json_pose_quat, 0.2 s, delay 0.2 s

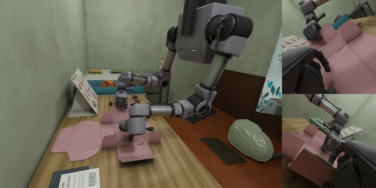R 392 -171 847, 5 36 -93, 11 93 36, 22, tips 15 20 109, 23 70 109, 5 44 74, -11 40 66, -27 38 60. L 401 29 792, 2 -36 -93, -5 93 -37, 20, tips 16 -22 109, 23 -71 110, 5 -44 75, -11 -40 66, -27 -38 60. Base. Camera 564 726 1256, -29 -91 -31, -96 28 6
{"right": {"position": [0.392, -0.171, 0.847], "rotation": [0.016, 0.057, 0.982, 0.182], "gripper": 0.022, "thumb": [0.015, 0.020, 0.109], "index": [0.023, 0.070, 0.109], "middle": [0.005, 0.044, 0.074], "ring": [-0.011, 0.040, 0.066], "little": [-0.027, 0.038, 0.060]}, "left": {"position": [0.401, 0.029, 0.792], "rotation": [0.006, -0.026, 0.982, -0.186], "gripper": 0.020, "thumb": [0.016, -0.022, 0.109], "index": [0.023, -0.071, 0.110], "middle": [0.005, -0.044, 0.075], "ring": [-0.011, -0.040, 0.066], "little": [-0.027, -0.038, 0.060]}, "base": [0.000, 0.000, 0.000]}

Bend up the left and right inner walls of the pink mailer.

{"right": {"position": [0.393, -0.164, 0.877], "rotation": [0.012, 0.061, 0.987, 0.145], "gripper": 0.018, "thumb": [0.015, 0.024, 0.108], "index": [0.023, 0.071, 0.109], "middle": [0.005, 0.044, 0.075]}, "left": {"position": [0.399, 0.029, 0.786], "rotation": [0.004, -0.024, 0.980, -0.198], "thumb": [0.014, -0.021, 0.109]}}
